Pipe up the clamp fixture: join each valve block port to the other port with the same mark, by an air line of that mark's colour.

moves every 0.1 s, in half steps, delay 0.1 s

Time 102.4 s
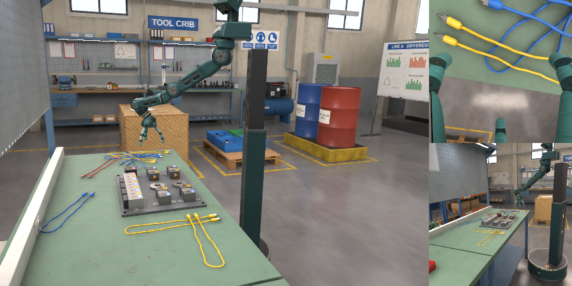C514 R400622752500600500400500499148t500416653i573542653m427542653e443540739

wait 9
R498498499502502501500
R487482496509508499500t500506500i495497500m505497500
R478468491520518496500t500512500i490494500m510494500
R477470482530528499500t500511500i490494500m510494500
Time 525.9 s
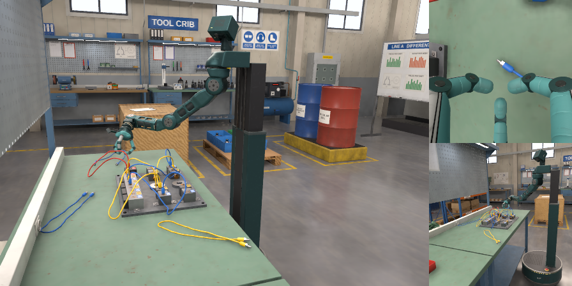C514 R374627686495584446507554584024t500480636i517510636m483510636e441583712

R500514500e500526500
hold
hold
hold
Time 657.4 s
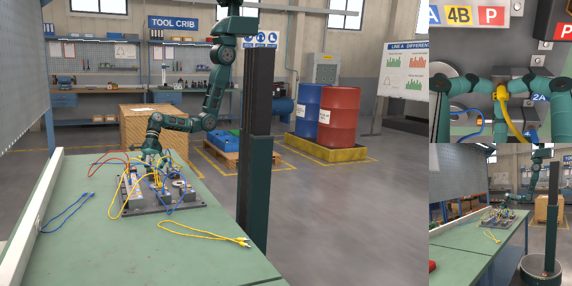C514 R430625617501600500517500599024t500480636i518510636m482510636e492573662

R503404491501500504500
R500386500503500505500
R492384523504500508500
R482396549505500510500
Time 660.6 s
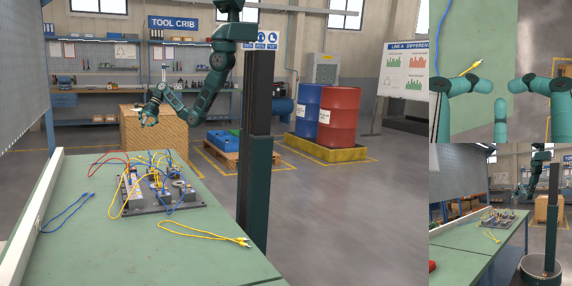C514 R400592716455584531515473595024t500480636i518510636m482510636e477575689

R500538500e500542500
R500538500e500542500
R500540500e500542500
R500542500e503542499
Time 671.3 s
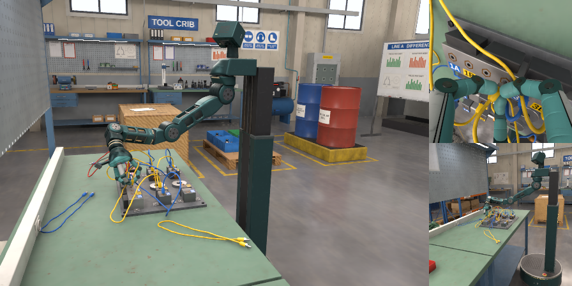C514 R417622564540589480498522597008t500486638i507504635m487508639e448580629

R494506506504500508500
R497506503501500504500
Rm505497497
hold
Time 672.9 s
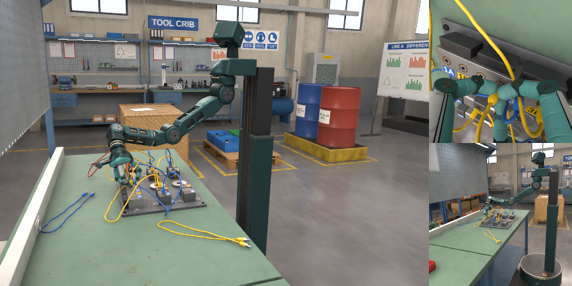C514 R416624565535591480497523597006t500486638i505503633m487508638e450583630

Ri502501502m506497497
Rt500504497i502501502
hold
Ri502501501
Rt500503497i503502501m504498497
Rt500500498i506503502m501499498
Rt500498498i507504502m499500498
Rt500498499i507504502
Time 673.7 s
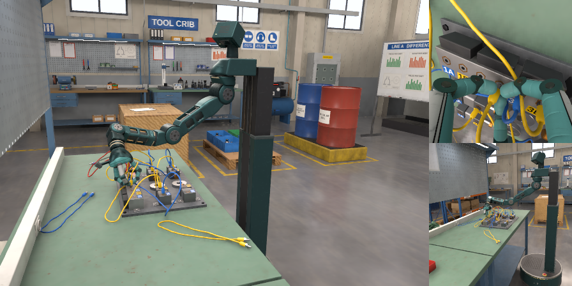C514 R416624565535591480497522597010t500485637i509505635m487508638e450583630

Ri506504502
R500502500501500503500i505503502m500500499
R501500498508500513500i504503502
R503498497515500524500
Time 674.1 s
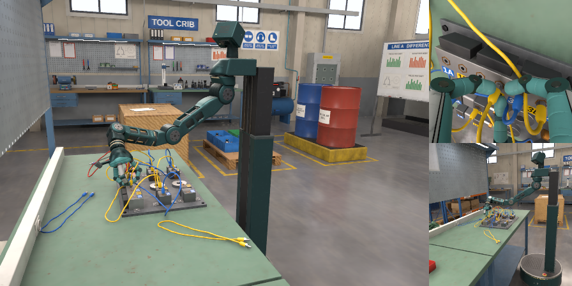C514 R416624565533592481496521598016t500484637i514508636m486508636e450584630

R506496496517500531500i503502502
R508496496519500532500
R509496497519500532500
R508496496516500528500i500500501
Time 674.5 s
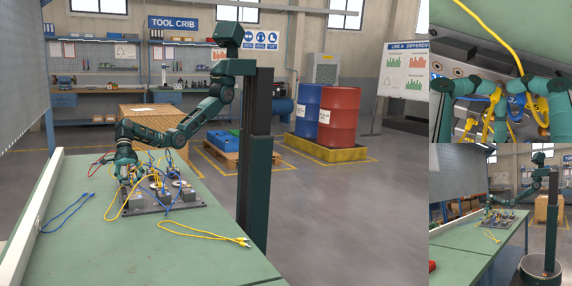C514 R417623565511599494493507600018t500483637i516509637m486508636e456588627

R505496497511500518500
Ri499499500
R500500500i499499499
hold
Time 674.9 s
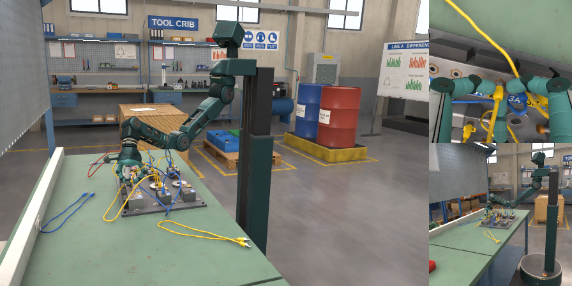C514 R417623565500600500493499600018t500483637i516509638m486508636e461590624

Ri499499499m500500501
Rt500504500i496498500
Rt500505500i495497500
Rt500505500i495497500
Rt500499500i495497500
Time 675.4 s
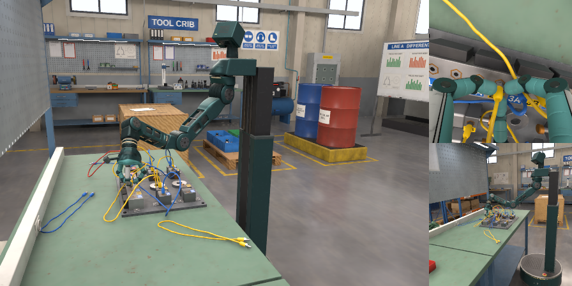C514 R417623565500600500493500600013t500486637i512507637m486508637e461590624

Ri495497500
Ri495497499
Rt500502499i498499498m502499499
Rt500510494i490494490m511494492
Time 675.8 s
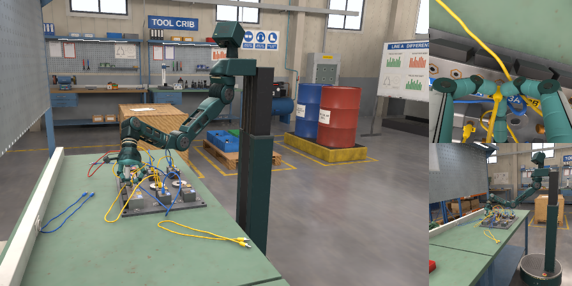C514 R417623565500600500493500600010t500485637i507504637m486508637e461590624

Rt500514490i484491484m518490486
Rt500514490i482490483m518489485
Rt500514489
hold
R502502501t500515489
R502508501
R501514503501500498500t500516488i480489481m520488483
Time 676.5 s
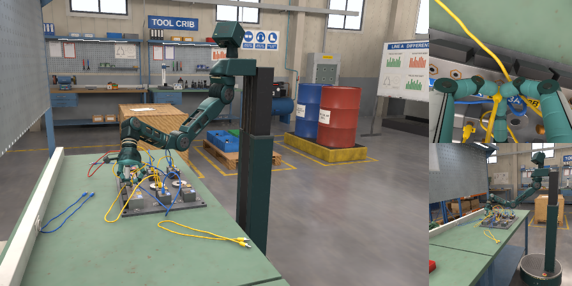C514 R417623565500600500493500600007t500487636i507504636m487508636e461590624

R503520503t500518486i478488478m522487480
R503526503503500497500t500520484i477486475m524486477
R503532503i476486474
R503538503506500496500
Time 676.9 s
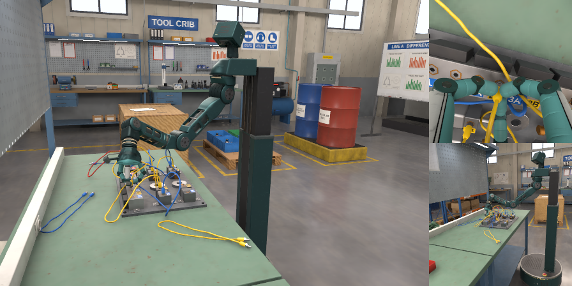C514 R417623565500600499493501600008t500487636i507504636m487508636e460590624

R506540502i476486475
R507538504
hold
R507534504
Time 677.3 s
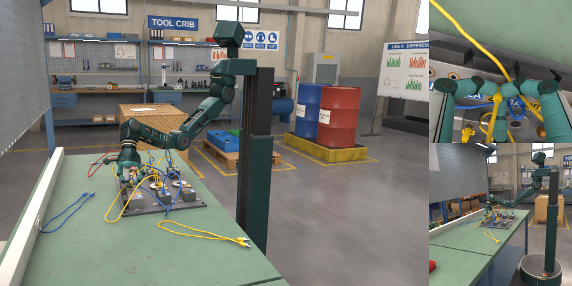C514 R417625565501600500493500600008t500487636i507504636m487508635e460590624

R506520502503500499500
R506510502502500501500
R504508501
hold
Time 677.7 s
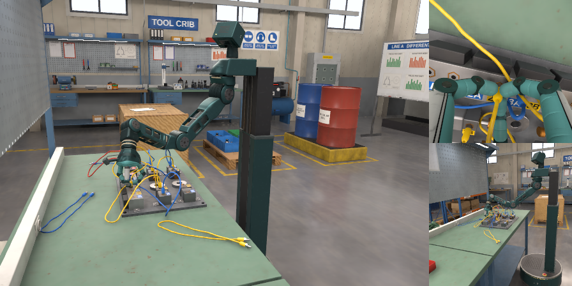C514 R417624565501600500493500600007t500487636i507504636m487507636e460590624

hold
R500500500500500500500
hold
hold
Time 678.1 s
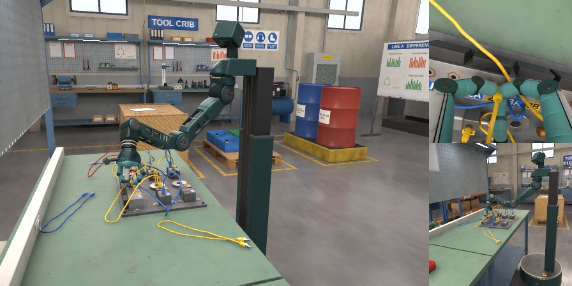C514 R417624565501600500493500600007t500487637i507504636m487507636e460590624

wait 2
Rt500514488i483490482m519489484
Rt500502496i498499494m506496495
Rt500494499i510505499m496502500
Rt500492501i512507501m495503501
Rt500492501i513507503m494504502
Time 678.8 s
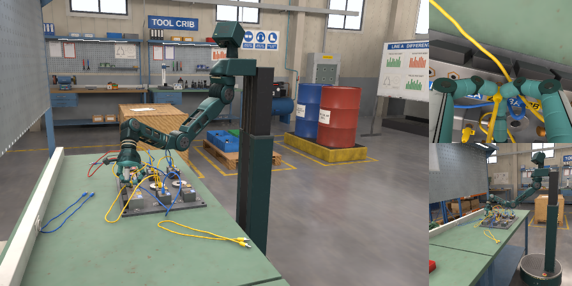C514 R417624565501600500493500600009t500485635i508505634m487507635e460590624

Rt500496501i509505502m495503502
Rt500499500i506504501m496503502
R502496501t500501500
R503470497i501501500
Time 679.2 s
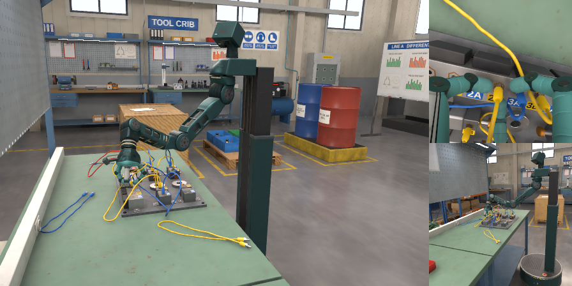C514 R416624565501600500493500600028t500478637i521512637m482510636e460590624

R504438493
R507404492499502502500i498499500
R506382494i496498500
R497374503497504501500
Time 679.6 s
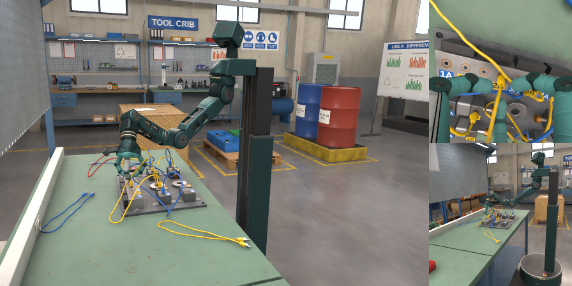C514 R417612564500600500494500600029t500479637i522513637m480511637e459585621

R486378516496508501500m500500499
R470386534495510503500m502499499
R457398549495512503500
R443416565492516504500
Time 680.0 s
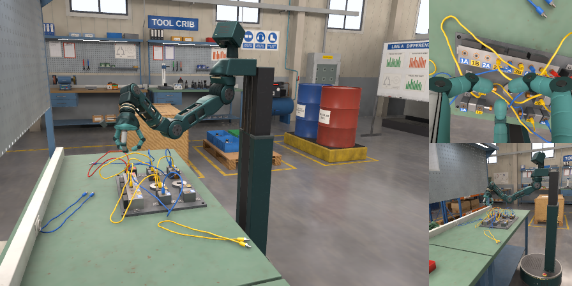C514 R414585567498600497499503600026t500479637i518511637m480511637e452573618

R436438580490520505500
R430462591490522505500
R428482598490522505500
R428500603487524506500
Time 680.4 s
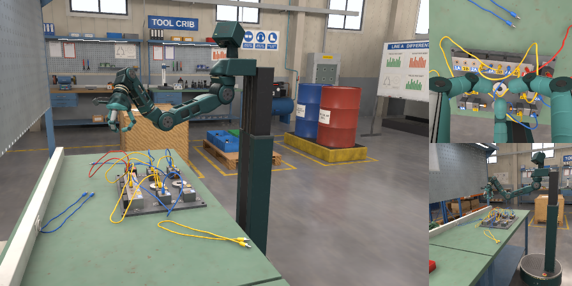C514 R400571583494599491513510599025t500479637i518511637m482511637e442566628

R430512603487524506500
R433520602489524507500
R435524603489524507500
R438528604489526507500
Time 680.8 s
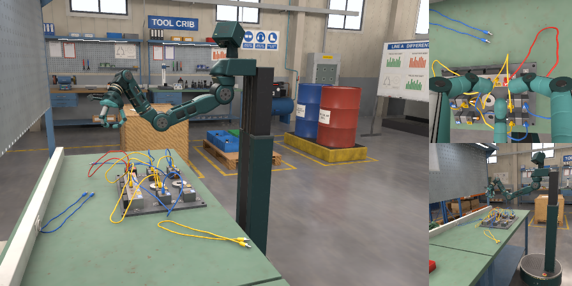C514 R384573605487598483530520593025t500479637i518511637m482510637e436571645

R441532603487526506500
R443538603487526506500
R445540604489528509500
R447542603489528509500
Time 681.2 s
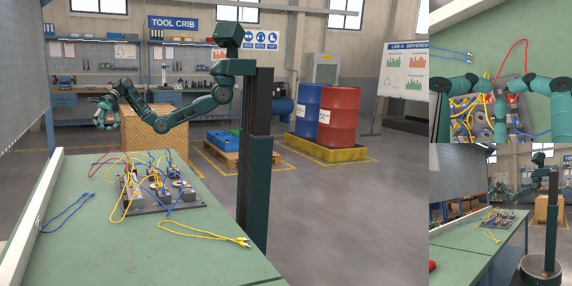C514 R370580628479595477546530583025t500479637i518511637m482510637e435578661

R448546601489526509500
R450550601489526507500
R452552602489526507500
R455556599489524509500
